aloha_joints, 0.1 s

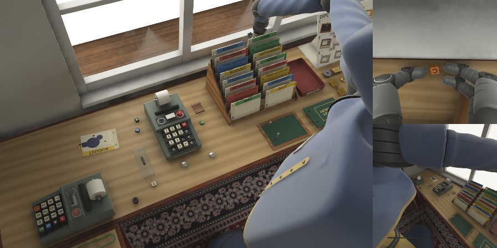R joints 71 64 -115 57 -56 18 -150, 607 -841 13, -11 7 -99, -53 -85 0, 35, tips 0 -30 159, 15 28 161, -15 27 160. Torso joints 906. Base. Camera 177 454 1357, 30 -45 -84, -80 -60 3
[1.242, 1.123, -2.011, 0.995, -0.974, 0.313, -2.620, 0.23, 0.000, -0.030, 0.159, 0.015, 0.028, 0.161, -0.015, 0.027, 0.160, 0.906, 0.000, 0.000, 0.000]

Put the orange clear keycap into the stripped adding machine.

[1.233, 1.118, -2.010, 0.989, -0.964, 0.314, -2.618, 0.23, 0.000, -0.030, 0.159, 0.015, 0.028, 0.161, -0.015, 0.027, 0.160, 0.906, 0.000, 0.000, 0.000]
